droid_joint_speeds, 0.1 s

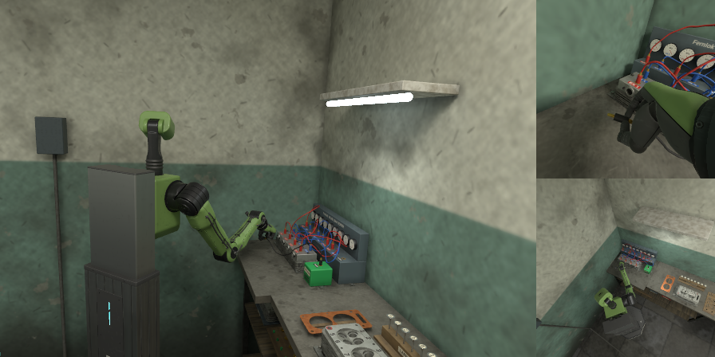R joints 33 3 82 -68 34, 696 -175 865, 25 28 -93, 88 -47 9, 1, tips 18 35 106, 18 57 108, 6 44 63, -10 42 56. Torso joints 666. Base. Camera -953 -985 1513, 89 43 -16, 45 -89 5

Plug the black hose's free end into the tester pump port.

[0.14, 0.12, 0.43, -0.29, -1.04, 1.00, 0.010, 0.020, -0.020, 0.010, -0.020, -0.020, 0.000, 0.000, 0.000, 0.000, 0.000, 0.000, 0.000, 0.000, 0.000, 0.00]
